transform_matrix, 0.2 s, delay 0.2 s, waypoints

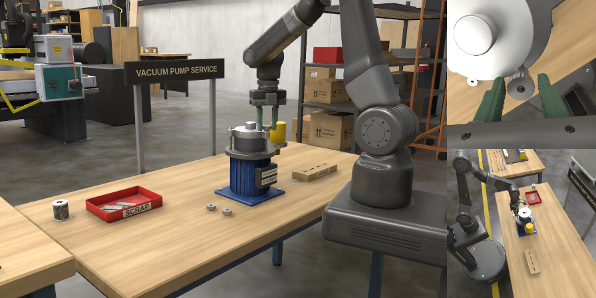R 452 -160 251, 0 0 -100, -73 -68 0, 37. Base. Camera -97 1036 514, 50 -83 -25, -86 -51 0
matrix: 0.682 -0.731 -0.001 0.452 -0.731 -0.682 0.002 -0.160 -0.003 -0.001 -1.000 0.251; gripper: 0.037
base: 0.000 0.000 0.000

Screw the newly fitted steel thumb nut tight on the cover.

matrix: 0.943 -0.334 -0.003 0.452 -0.334 -0.943 0.002 -0.160 -0.003 -0.001 -1.000 0.251
